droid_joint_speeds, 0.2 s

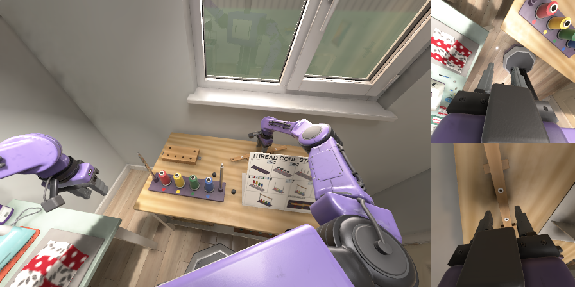R joints 87 40 40 45 -33 -64 102, 581 -478 62, 0 0 -100, -100 4 0, 50. L joints 161 49 18 122 -37 -78 56, 420 284 329, 0 0 -100, -9 -100 0, 40. Torso joints 827. Base. Camera 124 -24 780, 62 -20 -76, -31 -95 0

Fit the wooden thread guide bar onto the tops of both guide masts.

[-0.26, -0.12, 0.07, -0.28, 0.10, 0.04, -0.14, 0.47, -0.01, 0.00, 0.00, 0.00, 0.00, 0.00, 0.00, 0.58, 0.000, 0.000, 0.000, 0.00]
